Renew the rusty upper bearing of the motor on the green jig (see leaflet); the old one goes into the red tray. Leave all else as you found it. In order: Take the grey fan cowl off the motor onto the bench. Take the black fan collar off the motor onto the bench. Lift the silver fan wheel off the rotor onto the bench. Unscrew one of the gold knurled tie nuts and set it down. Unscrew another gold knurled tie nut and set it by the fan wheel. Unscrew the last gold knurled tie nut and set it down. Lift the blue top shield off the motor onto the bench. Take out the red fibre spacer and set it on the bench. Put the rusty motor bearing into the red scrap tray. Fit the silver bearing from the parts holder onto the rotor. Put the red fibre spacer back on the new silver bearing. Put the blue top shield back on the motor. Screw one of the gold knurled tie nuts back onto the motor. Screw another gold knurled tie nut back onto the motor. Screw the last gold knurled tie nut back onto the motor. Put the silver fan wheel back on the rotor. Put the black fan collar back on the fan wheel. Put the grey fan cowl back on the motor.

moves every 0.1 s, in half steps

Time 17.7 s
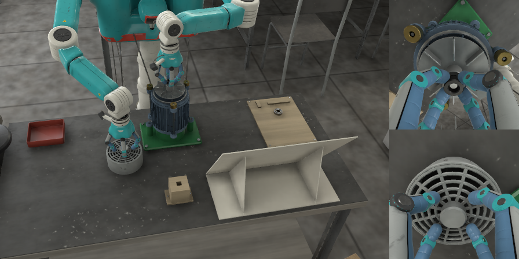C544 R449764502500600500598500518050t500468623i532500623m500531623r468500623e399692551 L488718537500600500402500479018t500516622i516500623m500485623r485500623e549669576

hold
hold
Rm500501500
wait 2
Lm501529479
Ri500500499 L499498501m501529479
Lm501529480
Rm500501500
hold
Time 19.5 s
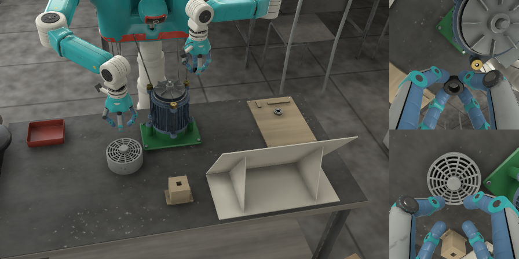C544 R449732502500600499599500512036t500475623i525500622m500525623r475500622e393677549 L513709543500600500402500479019t500517623i517500623m500484623r484500623e570665584

R511396514500508500500t500498501 L608506528i489501495m502509496r509501496
R526402525500508500500i501500501r499500501 L605520525t500494497i489501495m502509496r509501496
R540418539500508500500 L592542524i489501495m502509496r509501496
R557438554501508501500 L574568520i490501495m502509496r509501496
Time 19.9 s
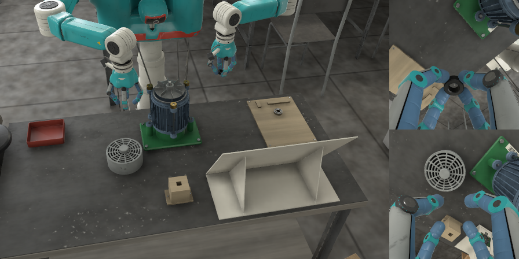C544 R456713508500600499600500506038t500474623i526500623m500525623r474500623e395667549 L535716548499600500402499479019t500517623i517500623m500484623r484500623e587668596

R568460565500508500500 L551588514501500499500i490501495m502508496r508501496
R574480570500508500500e537486503 L527600507i490501495m502508496r508501496
R574492570501508499500e545488503 L508606503t500494498i490501496m502508497r508501497
R575496572501506499500 L500610503i490501496m502508497r508501497
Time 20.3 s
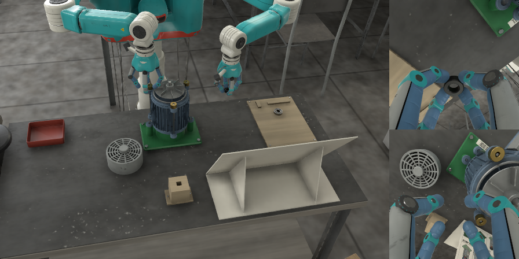C544 R469709521500600500600500501038t500474623i526500623m500525623r474500623e403663549 L540735550500600501402500479020t500517623i517500623m500484623r484500623e591678601

R575498572500506500500 L500610503i490501496m502508497r508501497
R575496572500506500500 L500606500i490501495m502509496r508501496
R561502561500506500500 L499608501i490501496m502509496r508501496
R541510541 L499608501i490501496m502509496r508501496
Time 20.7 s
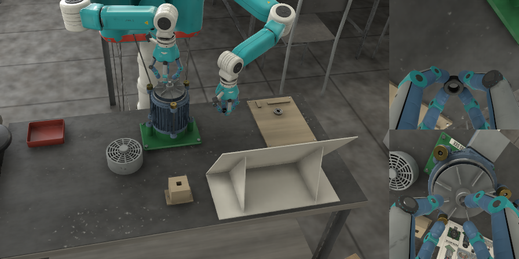C544 R486710537499600500600501496038t500474623i526500623m500525623r474500623e414664551 L540763550500600501402501479020t500517623i517500623m500484623r484500623e588691601

R523512523501502499500 L499594501i490501495m502509496r508501496
R507506510501502499500 L499572501i490501495m502508496r508501496
L499544501i490501495m502508496r508501496
L499516501i490501496m502508497r508501497
